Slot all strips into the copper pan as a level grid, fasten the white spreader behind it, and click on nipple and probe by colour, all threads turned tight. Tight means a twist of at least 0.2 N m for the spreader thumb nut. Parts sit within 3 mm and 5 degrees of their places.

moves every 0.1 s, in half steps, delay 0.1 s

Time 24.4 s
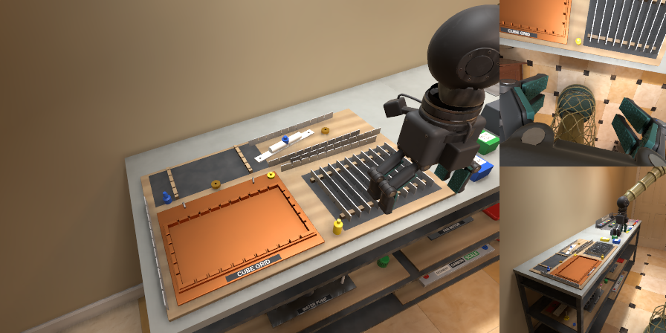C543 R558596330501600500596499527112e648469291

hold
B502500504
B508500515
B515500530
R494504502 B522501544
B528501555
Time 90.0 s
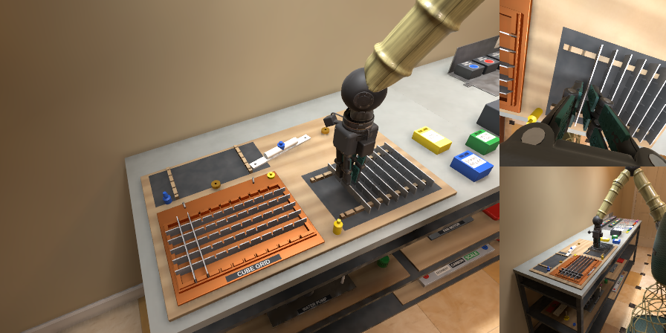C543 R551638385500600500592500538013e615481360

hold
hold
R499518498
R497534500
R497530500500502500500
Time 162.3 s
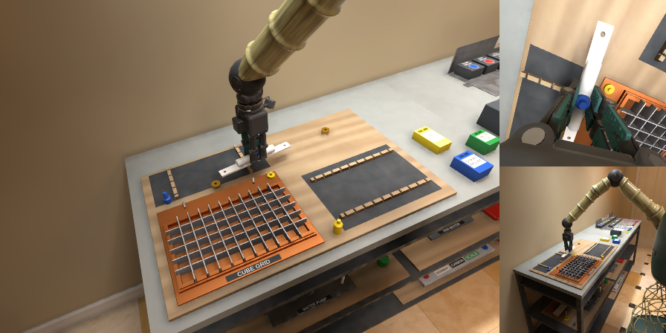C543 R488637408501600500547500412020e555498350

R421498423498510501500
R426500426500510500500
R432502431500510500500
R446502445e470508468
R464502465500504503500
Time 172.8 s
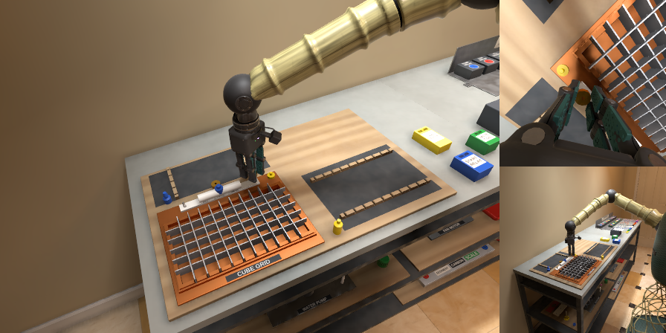C543 R489641396500600500441500419023e598534396

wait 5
R502500499
hold
R500500500
hold
hold
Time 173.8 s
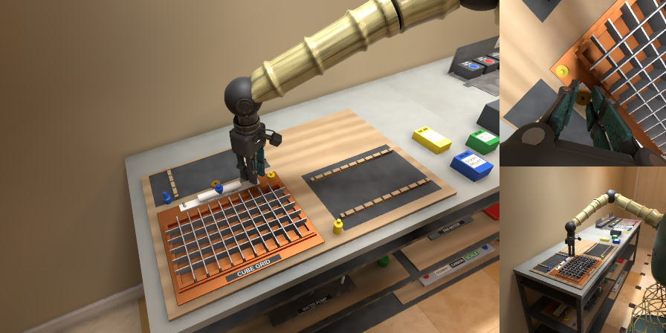C543 R489642396500600500441500419023e598534396

R500504497
R502510499
R500514500
R500512500500506500500
R502506499502544499500e492494496
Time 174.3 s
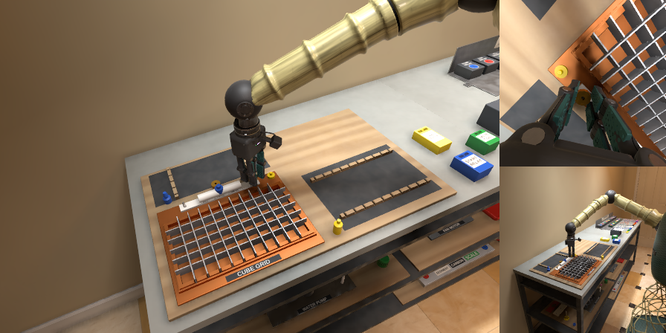C543 R489644396500600500439500420023e597535396

R502502499502584499500
R502502499500602500500
R502502499500606500500e484470482
R502502499499606498500
R502502499499606498500e478468479
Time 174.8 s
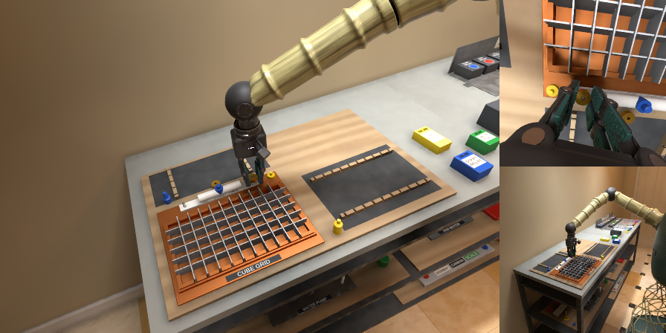C543 R489644396500600500400500498023e594528392

R499502498502608499500
R499502498502610499500e473464473
R499502498499610498500
R499502498500608500500
R499502498500608500500e466460463
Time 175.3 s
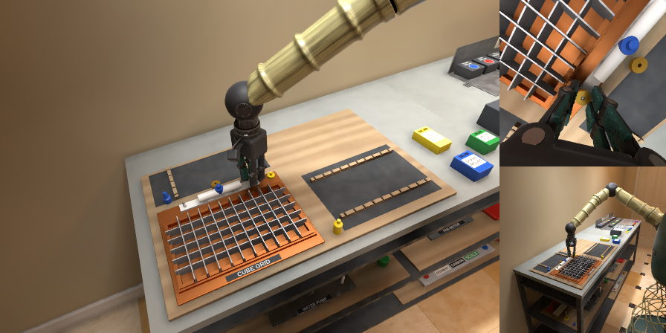C543 R489644396500600500447500585023e586517384

R499502498500610500500
R499502498500610500500
R499502498499610498500e457464455
R498504497499610498500
R498504497500610500500e453468450
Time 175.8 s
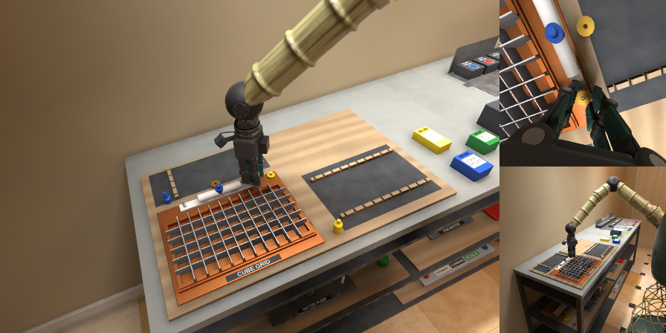C543 R489644397500600500537500593023e578509375

R498504497500610500500
R498504497499610498500
R498504497499610498500e447478443
R498504497500610500500
R498504497502608499500
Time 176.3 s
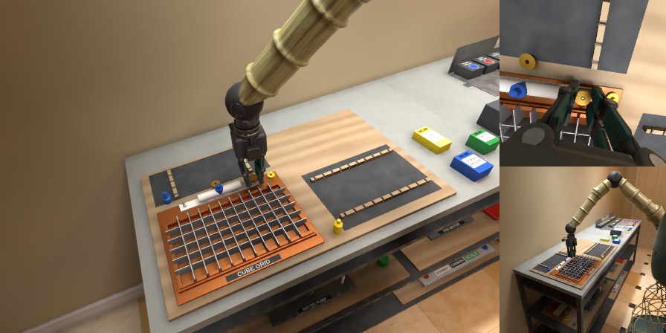C543 R490644397500600500599500514023e565501361

R498504497499608498500e446490441
R498504497500610500500
R498504497500610500500e446498441
R496504495499610498500
R496504495499608498500
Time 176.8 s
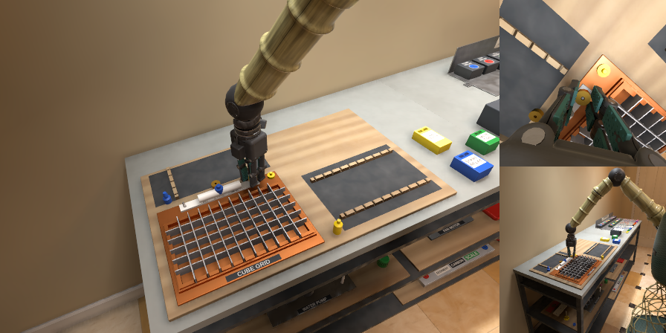C543 R490644397500600500562500422023e551497345

R496504495499576498500
R496504495500532500500
hold
hold
R496504495500498500510
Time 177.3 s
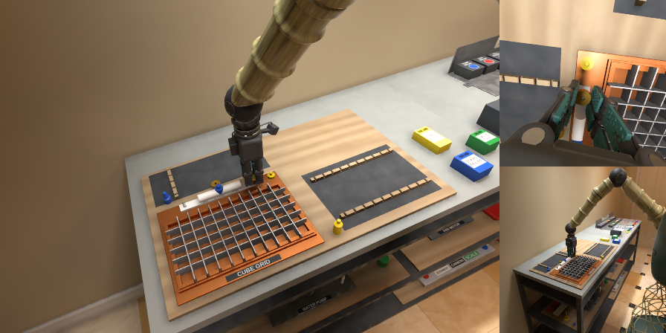C543 R490644397501600501521500402023e542498335

R496504495500498500507
hold
hold
R500500500498486501500
R500500500498450501500e530496538
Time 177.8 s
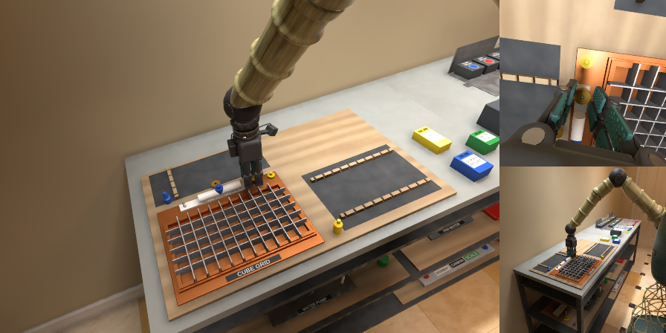C543 R489645396501600500526500403030e543498336

R500500500500416500500
R503498500500400500500e549498555
R502498499500398500500
R500498500500400500500e550506560
R500500500500400500500
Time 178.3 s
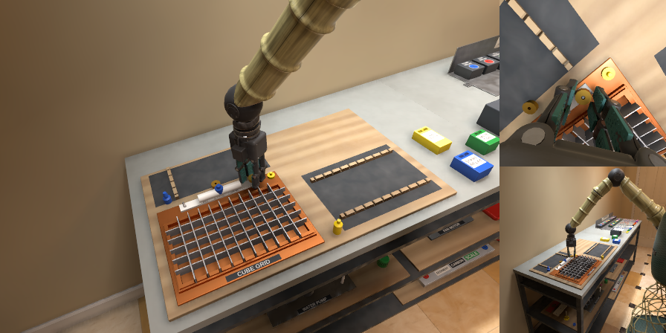C543 R489645396501600500592499460030e556498350

R501500502500400500500
R500500500500400500500
R500498500500400500500e550520557
R500498500500400500500
R503500500500400500500
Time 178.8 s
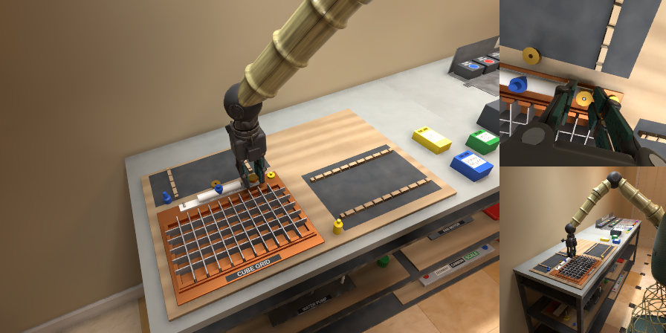C543 R489645396501600500590499544030e566501362

R500500500500400500500
R499498498500400500500e547532552
R499498498500400500500
R503500500500400500500
R502500499500400500500e540538544
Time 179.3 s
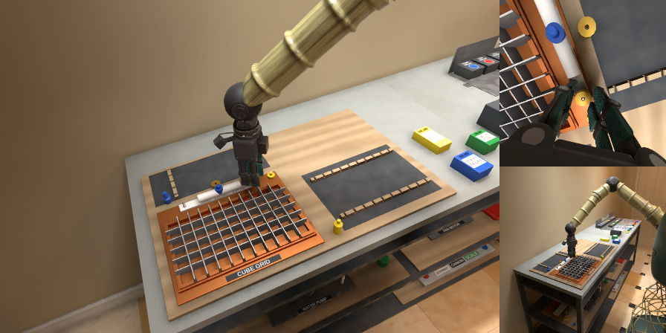C543 R489645396501600500516499599030e578509376

R500500497500400500500
R500500500500400500500
R500500500500398500500
R500500500500400500500e530542535
R500500500499400498500
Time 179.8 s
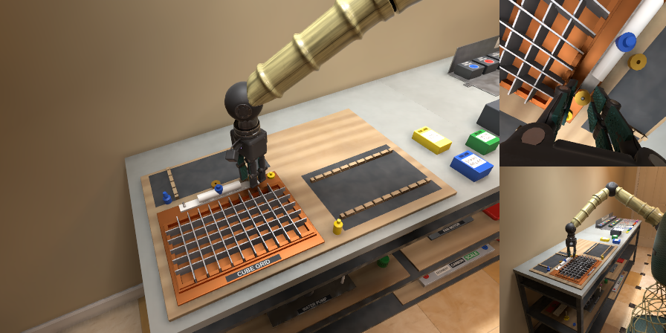C543 R489644396501600501422500563030e589521388

R500500500499400498500
R499500498498400501500e524536524
R500498497498412501500
R503500500500450500500
R500500500500484500500
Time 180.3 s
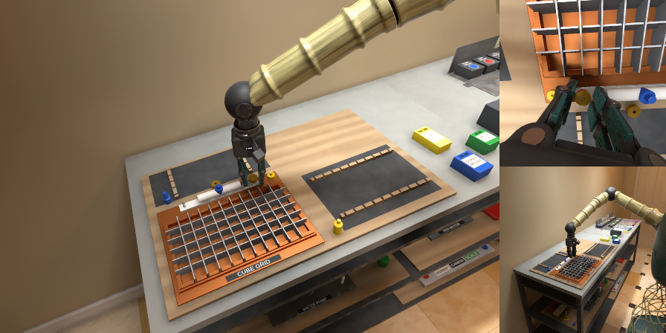C543 R489644396501600500400501490030e594528393

hold
R499498498500500500488
hold
R500500500
hold
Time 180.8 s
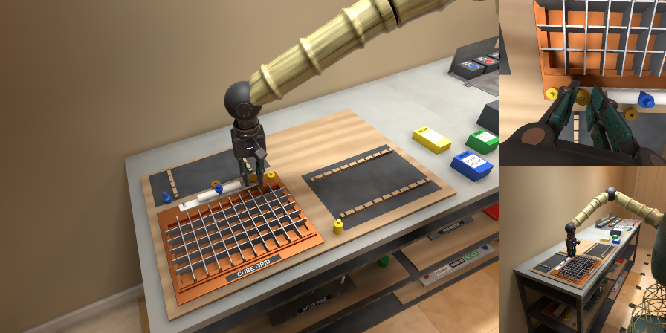C543 R489644396501600500401501487023e594529393

R500500500500514500500
R500500500500554500500e493484491
R500500500500588500500
R500500500502604499500e479466476
R499500498502610499500
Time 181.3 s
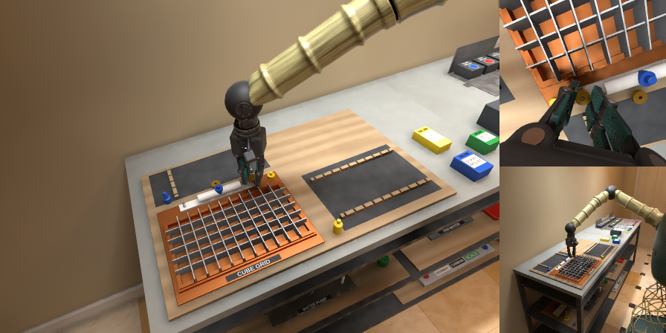C543 R489644396500600499406501534023e592526391

R499500498502610499500e472460468
R499500498502610499500
R499500498500610500500
R499500498500610500500e465460462
R499500498500610497500
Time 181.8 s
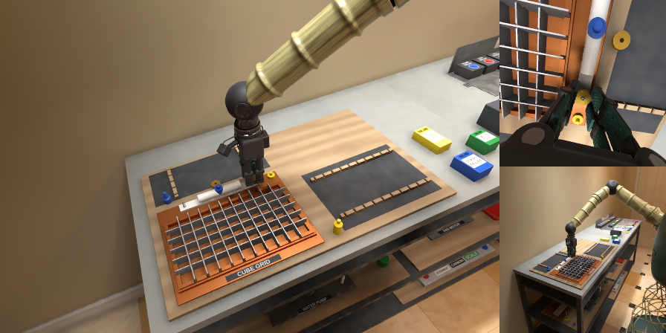C543 R489645396500600500482500598023e585515382

R499500498499610498500
R499500498500610500500e457464452
R499500498502608499500
R498500497500608500500
R498500497500610500500e451474445
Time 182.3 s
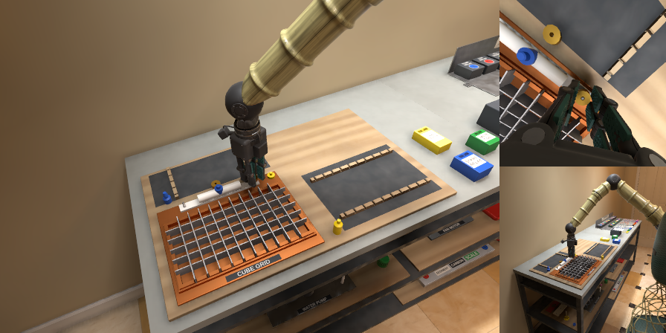C543 R489645397500600500576500565023e573505370

R498500497500610497500
R498500497499610498500
R498500497500608500500e448484441
R498502497502608499500
R498502497500610500500
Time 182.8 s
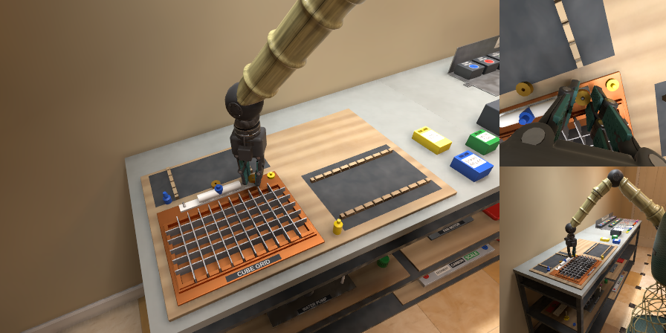C543 R490645397500600500590500457023e556498351

R496502495500610500500e447496440
R496502495500608500500
R496502495500608500500
R496502495499610498500e446508438
R496502495499610498500
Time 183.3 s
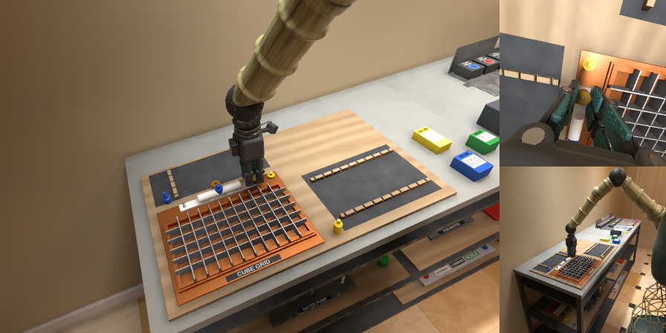C543 R490644397500600500508500400023e542498335

R496502495499608498500
R496502495500598500500e453518448
R496502495500558500500
R496502495500518500500
hold
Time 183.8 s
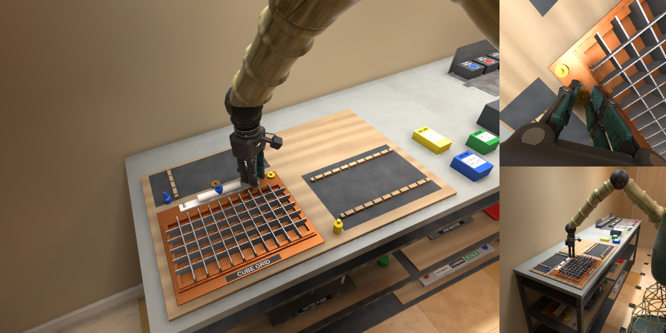C543 R490644397500600500444500417023e533501324

hold
R496502495500498500510
R496502495500498500506
hold
hold
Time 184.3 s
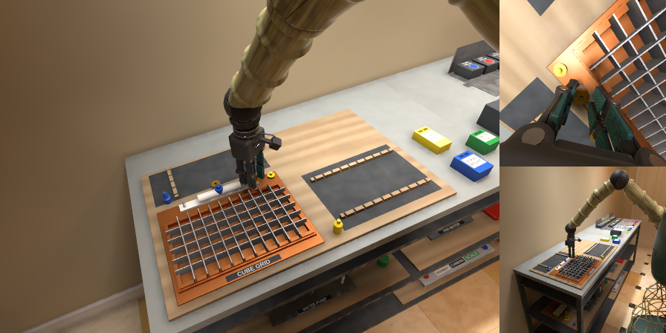C543 R489644397501600501444501417030e532501324

R499502498498490501500
R499502498499452498500
R499500498500414500500
R499500498500398500500
R500500500498396501500e554488565
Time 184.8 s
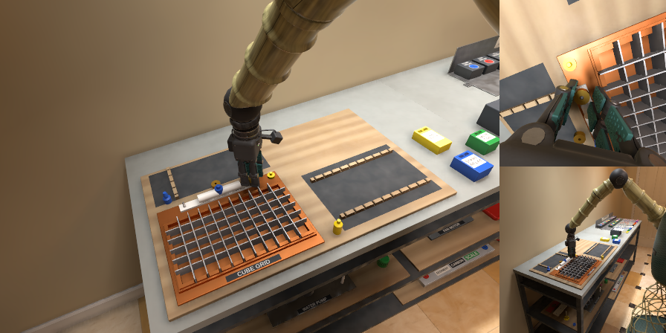C543 R489645396501600501493501400029e539499331

R500500500498396501500
R500498500500398500500e554494562
R500498500500398500500
R500498500500398500500
R501500502500400500500
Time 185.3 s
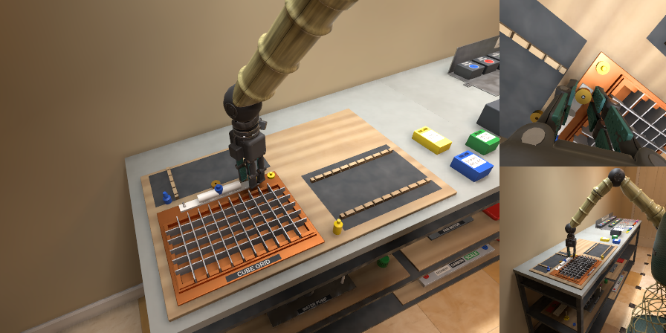C543 R489645396501600500573500432029e550498344

R502500499500398500500
R502500499500398500500e551512561
R502500499500398500500
R501500502500398500500
R500498500500398500500
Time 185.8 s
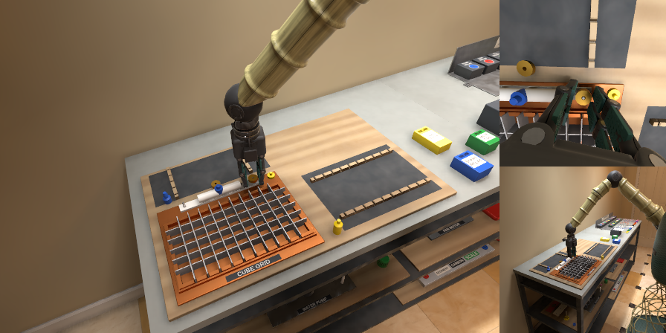C543 R489645396501600501595499532029e566501362

R499498498500398500500e550528557
R500500500500398500500
R501500502500400500500
R500500500499400498500
R500500497499398498500e543540548
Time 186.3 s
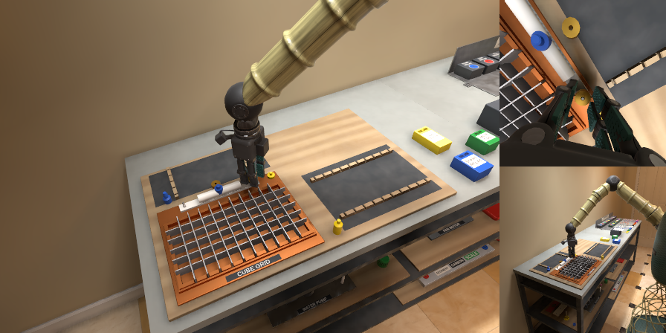C543 R489645396501600500527499596029e578509376

R500500500500398500500
R501502502498398501500
R500498500498398501500e535538538
R500500497500398500500
R502500499500398500500e528538532
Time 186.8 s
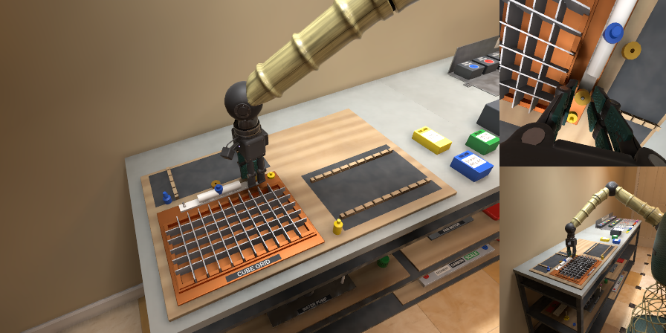C543 R489645397501600500443500582029e587518385

R502500499500398500500
R500500500500400500500e526536526
R499500498500398500500
R499500498498408501500
R499500498500446500500
